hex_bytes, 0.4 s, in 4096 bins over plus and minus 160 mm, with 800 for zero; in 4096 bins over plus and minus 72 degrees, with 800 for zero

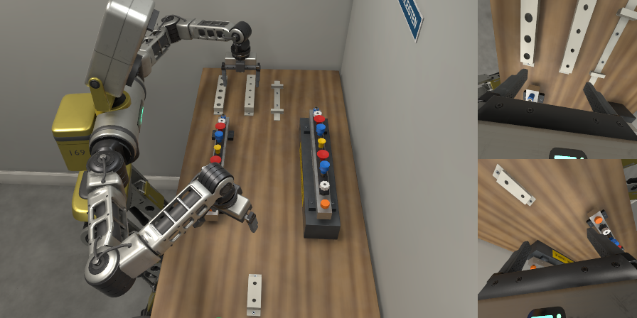R -27 910 695, 16 96 25, -84 0 55, 110. L -7 981 1375, 0 100 0, 100 0 -6, 110. Base. Camera 1113, -1 71 70, 100 2 0

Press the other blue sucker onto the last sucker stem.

8107F67FD800800800000800800800800800800000800800800
